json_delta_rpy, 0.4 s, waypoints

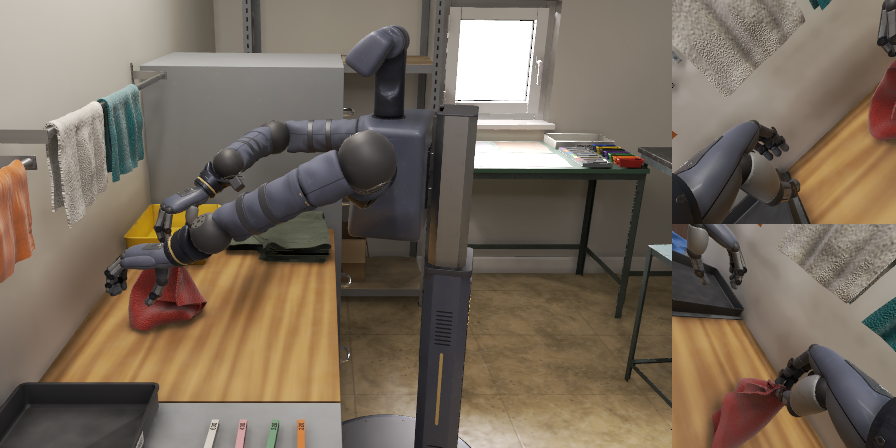R 502 237 187, 17 18 -97, 67 70 25, 1, tips 13 41 123, 21 56 126, 4 59 126, -13 50 122, -28 52 109. L 449 508 192, 37 -1 -93, -93 2 -37, 44, tips 15 -17 124, 21 -76 125, 4 -77 126, -13 -77 122, -28 -79 109. Base. Camera -168 1533 731, 21 -92 -33, -98 -22 1

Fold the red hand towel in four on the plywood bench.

{"right": {"position": {"x": -12.8, "y": -43.7, "z": -38.8}, "rotation": {"roll": -0.2, "pitch": 0.2, "yaw": 0.0}, "grip": 0.00, "thumb": {"thumb_x": 6.0, "thumb_y": 23.7, "thumb_z": -10.9}, "index": {"index_x": -1.4, "index_y": -16.2, "index_z": -6.9}, "middle": {"middle_x": 0.7, "middle_y": -9.5, "middle_z": -4.4}, "ring": {"ring_x": 0.0, "ring_y": -0.1, "ring_z": 0.0}, "little": {"little_x": -0.1, "little_y": -0.1, "little_z": 0.0}}, "left": {"position": {"x": 0.0, "y": -0.2, "z": 0.1}, "thumb": {"thumb_x": 0.5, "thumb_y": -0.5, "thumb_z": 0.0}, "index": {"index_x": 0.0, "index_y": -0.1, "index_z": 0.0}, "middle": {"middle_x": 0.0, "middle_y": -0.1, "middle_z": 0.0}, "ring": {"ring_x": 0.0, "ring_y": 0.4, "ring_z": 0.0}, "little": {"little_x": 0.0, "little_y": -0.2, "little_z": 0.0}}}
